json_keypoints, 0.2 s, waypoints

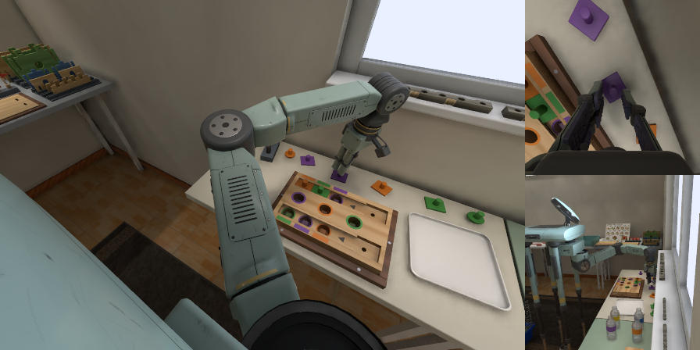R 762 80 56, 5 11 -99, 91 -42 0, 28. Base. Camera 223 43 515, 58 37 -73, 54 -84 0
{"arm": {"points": [755.7, 67.4, 175.1, 739.9, 90.4, 56.0, 783.2, 70.2, 55.9]}, "base": [0.0, 0.0, 0.000]}

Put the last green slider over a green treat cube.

{"arm": {"points": [756.4, 69.0, 167.6, 740.7, 92.0, 48.4, 783.9, 71.9, 48.4]}}
